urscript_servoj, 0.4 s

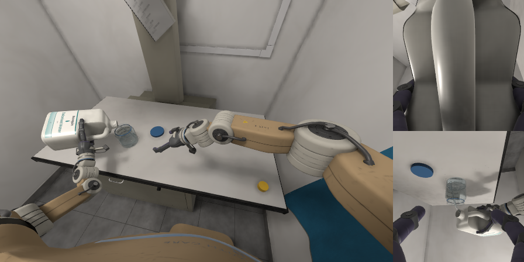R joints 79 -12 -99 67 -27 -9 -2, 424 229 1030, 24 75 -62, -95 31 0, 92, tips 0 -55 146, 0 54 147. L joints 1 37 -24 58 60 9 46, 437 645 1001, 81 53 24, 9 29 -95, 111, tips 0 69 144, 0 -59 148. Torso joints 603. Camera 96 21 1473, 67 13 -73, 19 -98 0
servoj([1.3798, -0.2028, -1.7262, 1.1612, -0.4669, -0.1640, -0.0387]) # right
rq_move(69) # right
set_thumb([0.000, -0.055, 0.146]) # right
set_index([0.000, 0.054, 0.147]) # right
servoj([0.0102, 0.6417, -0.4209, 1.0164, 1.0387, 0.1657, 0.8098]) # left
rq_move(30) # left
set_thumb([0.000, 0.069, 0.144]) # left
set_index([0.000, -0.059, 0.148]) # left
set_torso([0.603])

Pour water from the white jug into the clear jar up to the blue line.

servoj([1.3795, -0.2016, -1.7264, 1.1631, -0.4663, -0.1649, -0.0388]) # right
rq_move(68) # right
set_index([0.000, 0.054, 0.146]) # right
servoj([0.0097, 0.6447, -0.4217, 1.0208, 1.0407, 0.1643, 0.8066]) # left
rq_move(60) # left
set_thumb([0.000, 0.025, 0.147]) # left
set_index([0.000, 0.001, 0.136]) # left
